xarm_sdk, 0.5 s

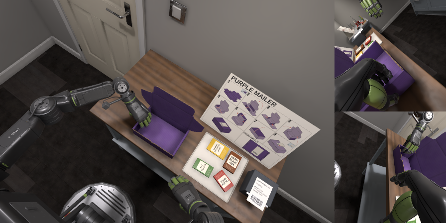R 399 -313 979, -1 -2 -100, 41 91 -2, 96, tips 15 -12 123, 21 105 124, 4 106 125, -12 107 122, -28 105 102. L 573 25 907, 0 -7 -100, 19 98 -7, 29, tips 15 -25 124, 21 -69 125, 4 -68 125, -12 -69 121, -28 -71 110. Base. Camera 326 -237 1810, 38 19 -91, 57 -82 7
right.set_servo_cartesian([398.5, -312.7, 979.1, -178.9, -0.2, 155.7])
right.set_gripper_position(850)
right.move_thumb(15.0, -11.9, 122.8)
right.move_index(21.0, 105.2, 124.4)
right.move_middle(4.1, 106.4, 125.2)
right.move_ring(-12.3, 106.6, 121.9)
right.move_little(-28.3, 104.6, 102.1)
left.set_servo_cartesian([573.2, 25.1, 906.9, -176.2, 0.8, 168.9])
left.set_gripper_position(253)
left.move_thumb(14.9, -24.9, 124.3)
left.move_index(20.9, -68.6, 125.4)
left.move_middle(3.9, -68.2, 124.9)
left.move_ring(-12.4, -68.9, 121.4)
left.move_little(-27.5, -70.7, 109.5)
base.move(0.0, 0.0, 0.0)

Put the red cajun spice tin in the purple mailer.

right.set_servo_cartesian([398.6, -312.9, 979.0, -178.9, -0.2, 155.7])
right.move_thumb(15.1, -12.0, 123.0)
right.move_index(21.0, 105.8, 124.2)
right.move_middle(4.2, 106.0, 125.6)
right.move_ring(-12.3, 105.8, 122.0)
right.move_little(-27.9, 103.9, 102.4)
left.set_servo_cartesian([573.0, 26.3, 932.8, -176.2, 0.8, 168.9])
left.set_gripper_position(252)
left.move_thumb(15.0, -24.7, 124.5)
left.move_index(20.9, -68.5, 125.4)
left.move_middle(3.9, -68.6, 125.1)
left.move_ring(-12.4, -69.0, 121.3)
left.move_little(-27.5, -70.2, 109.4)
